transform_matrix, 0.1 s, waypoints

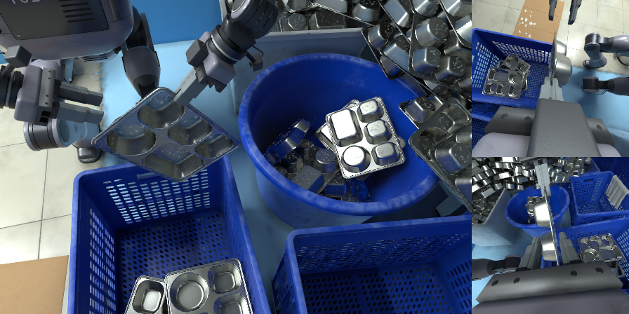R 469 89 736, 0 85 -52, 100 -1 0, 36. L 474 253 736, 0 -64 -77, -100 1 -1, 3. Camera 956 228 1210, -55 16 -82, 24 97 3
right matrix: 0.004 1.000 0.003 0.469 0.523 -0.005 0.852 0.089 0.852 -0.002 -0.523 0.736; gripper: 0.036
left matrix: -0.012 -1.000 -0.003 0.474 -0.766 0.011 -0.643 0.253 0.643 -0.005 -0.766 0.736; gripper: 0.003

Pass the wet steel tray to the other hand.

right matrix: 0.003 1.000 -0.001 0.471 0.534 -0.001 0.846 0.106 0.846 -0.003 -0.534 0.724
left matrix: -0.011 -1.000 -0.002 0.474 -0.765 0.010 -0.643 0.254 0.643 -0.005 -0.766 0.737; gripper: 0.000
